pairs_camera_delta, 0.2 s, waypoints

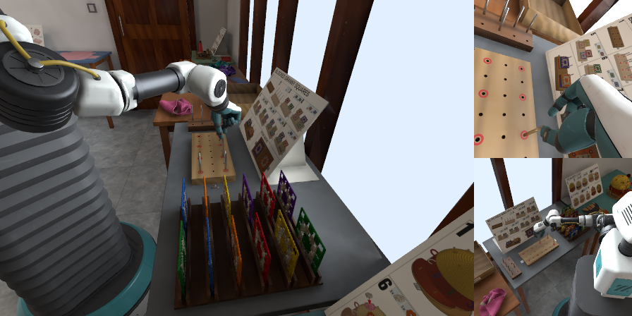R -46 -84 724, 0 80 61, 35 -57 75, 7, tips 15 31 124, 15 63 125, 6 43 74, -10 40 66, -21 39 59. Base. Camera 445, 3 -83 -56

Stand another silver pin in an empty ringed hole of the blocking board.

position x=-16 y=-34 z=+22 rotation rx=+0.2 ry=-1.5 rz=-0.9 grip=+1 thumb thumb_x=+0 thumb_y=+0 thumb_z=+1 index index_x=+0 index_y=+0 index_z=+0 middle middle_x=-1 middle_y=+0 middle_z=+1 ring ring_x=+0 ring_y=+0 ring_z=+0 little little_x=+0 little_y=+0 little_z=+0 | base forward=+0 left=+0 turn_left=+0.0
